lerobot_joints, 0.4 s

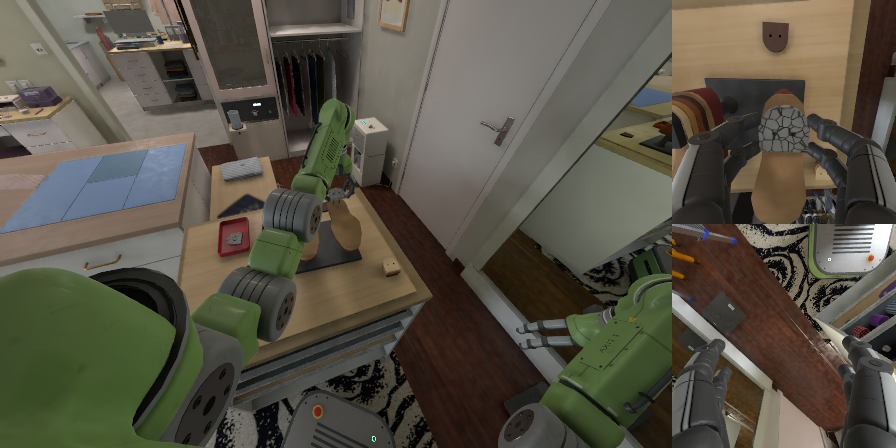R joints 33 -17 86 49 108 162 -16, 425 -420 105, 0 0 -100, 0 100 0, 126, tips 18 -74 147, 18 74 147, -18 74 147, -18 -74 147. L joints 3 52 43 16 124 143 -115, 678 230 203, 0 0 -100, 56 -83 0, 48, tips 19 32 146, 18 -32 146, -18 -34 146, -18 34 146. Torso joints 704. Base. Head 20 47. Camera 109 27 696, 64 23 -73, 34 -94 0
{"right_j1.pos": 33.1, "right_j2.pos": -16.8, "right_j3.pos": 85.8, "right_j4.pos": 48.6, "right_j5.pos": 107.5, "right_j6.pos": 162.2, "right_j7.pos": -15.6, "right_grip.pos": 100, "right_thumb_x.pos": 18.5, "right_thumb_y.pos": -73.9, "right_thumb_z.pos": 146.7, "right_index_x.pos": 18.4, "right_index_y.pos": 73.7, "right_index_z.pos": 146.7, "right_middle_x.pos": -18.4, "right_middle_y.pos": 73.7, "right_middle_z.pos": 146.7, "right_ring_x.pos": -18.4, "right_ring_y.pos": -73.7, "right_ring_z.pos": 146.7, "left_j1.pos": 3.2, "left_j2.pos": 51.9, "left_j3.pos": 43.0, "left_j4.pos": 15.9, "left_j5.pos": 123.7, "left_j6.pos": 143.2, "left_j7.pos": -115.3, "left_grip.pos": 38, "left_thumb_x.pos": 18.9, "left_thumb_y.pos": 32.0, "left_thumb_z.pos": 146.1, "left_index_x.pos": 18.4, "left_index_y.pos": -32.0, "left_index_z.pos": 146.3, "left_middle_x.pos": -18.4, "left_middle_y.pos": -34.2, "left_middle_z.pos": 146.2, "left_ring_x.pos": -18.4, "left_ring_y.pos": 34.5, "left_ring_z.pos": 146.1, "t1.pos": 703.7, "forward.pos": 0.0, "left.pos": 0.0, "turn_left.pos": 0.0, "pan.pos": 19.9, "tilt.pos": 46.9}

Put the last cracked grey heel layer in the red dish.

{"right_j1.pos": 33.1, "right_j2.pos": -16.9, "right_j3.pos": 86.0, "right_j4.pos": 48.6, "right_j5.pos": 107.5, "right_j6.pos": 162.2, "right_j7.pos": -15.6, "right_grip.pos": 100, "right_thumb_x.pos": 18.5, "right_thumb_y.pos": -73.8, "right_thumb_z.pos": 146.7, "right_index_x.pos": 18.4, "right_index_y.pos": 73.6, "right_index_z.pos": 146.7, "right_middle_x.pos": -18.4, "right_middle_y.pos": 73.6, "right_middle_z.pos": 146.7, "right_ring_x.pos": -18.4, "right_ring_y.pos": -73.6, "right_ring_z.pos": 146.7, "left_j1.pos": 6.3, "left_j2.pos": 48.9, "left_j3.pos": 50.9, "left_j4.pos": 13.1, "left_j5.pos": 119.9, "left_j6.pos": 147.9, "left_j7.pos": -115.9, "left_grip.pos": 26, "left_thumb_x.pos": 18.8, "left_thumb_y.pos": 20.7, "left_thumb_z.pos": 143.5, "left_index_x.pos": 18.4, "left_index_y.pos": -15.7, "left_index_z.pos": 142.4, "left_middle_x.pos": -18.4, "left_middle_y.pos": -17.1, "left_middle_z.pos": 143.0, "left_ring_x.pos": -18.4, "left_ring_y.pos": 17.5, "left_ring_z.pos": 142.9, "t1.pos": 703.7, "forward.pos": 0.0, "left.pos": 0.0, "turn_left.pos": 0.0, "pan.pos": 19.9, "tilt.pos": 46.9}
